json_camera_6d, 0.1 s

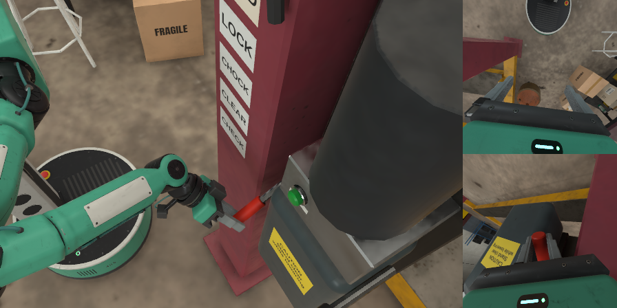R 13 151 922, 70 53 47, -17 -53 83, 28. L -207 -518 952, -2 48 88, -51 -76 40, 110. Camera 1969, 2 -48 -88
{"right": {"position": [0.013, 0.151, 0.922], "rotation": [-0.690, 0.668, 0.281, -0.169, -0.525, 0.834], "gripper": 0.028}, "left": {"position": [-0.207, -0.518, 0.952], "rotation": [-0.858, 0.442, -0.263, -0.513, -0.759, 0.401], "gripper": 0.110}}

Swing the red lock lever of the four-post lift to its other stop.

{"right": {"position": [-0.002, 0.141, 0.891], "rotation": [-0.754, 0.643, 0.130, -0.247, -0.462, 0.852], "gripper": 0.000}, "left": {"position": [-0.208, -0.519, 0.952], "rotation": [-0.858, 0.442, -0.261, -0.513, -0.758, 0.402], "gripper": 0.110}}
